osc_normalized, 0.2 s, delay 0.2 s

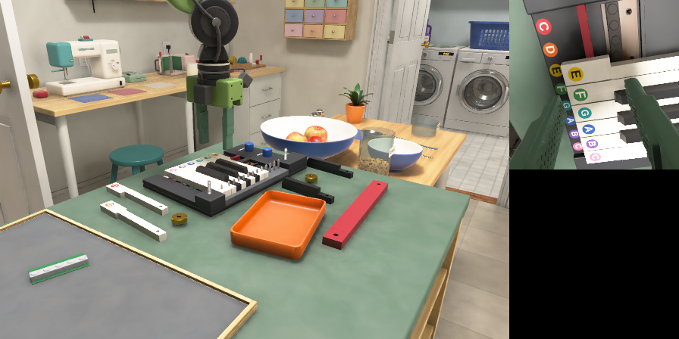R 776 208 904, 0 -1 -100, 86 -51 0, 54. Camera 910 -559 1158, -6 93 -37, 100 7 1

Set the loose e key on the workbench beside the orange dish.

[0.008, 0.016, -0.008, 0.000, 0.000, 0.000, -0.04]
